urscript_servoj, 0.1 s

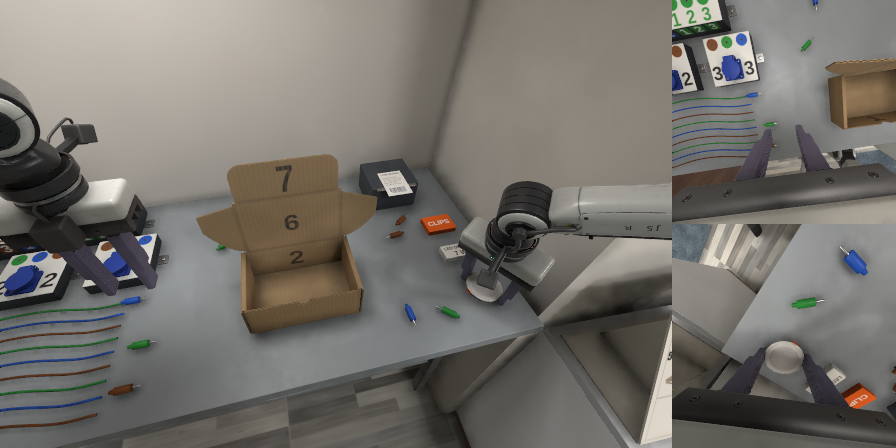R joints 95 48 -122 102 -109 66 -71, 486 -305 17, 17 -19 -97, 74 67 0, 69. L joints 83 65 -78 114 90 -96 60, 410 300 160, 0 0 -100, 19 -98 0, 44. Torso joints 375. Base. Camera 151 -1 545, 70 -1 -72, -2 -100 0
servoj([1.6635, 0.8306, -2.1305, 1.7874, -1.8951, 1.1514, -1.2327]) # right
rq_move(117) # right
servoj([1.4506, 1.1284, -1.3652, 1.9907, 1.5661, -1.6782, 1.0529]) # left
rq_move(168) # left
set_torso([0.375])
set_base([0.000, 0.000, 0.0000])

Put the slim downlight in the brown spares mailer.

rq_move(131) # right
set_base([0.000, 0.000, 0.0003])
